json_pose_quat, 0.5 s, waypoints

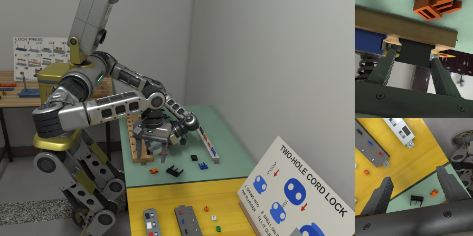R 381 -410 222, 0 -1 -100, -98 17 0, 70. L 347 -78 56, -84 -22 -50, 25 -97 0, 56. Base. Camera 454 -1239 790, 0 89 -45, 100 3 7
{"right": {"position": [0.381, -0.410, 0.222], "rotation": [0.002, 0.643, -0.766, 0.003], "gripper": 0.070}, "left": {"position": [0.347, -0.078, 0.056], "rotation": [0.063, 0.860, 0.108, -0.495], "gripper": 0.056}, "base": [0.000, 0.000, 0.000]}

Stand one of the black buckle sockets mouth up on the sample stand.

{"left": {"position": [0.349, -0.077, 0.058], "gripper": 0.071}}
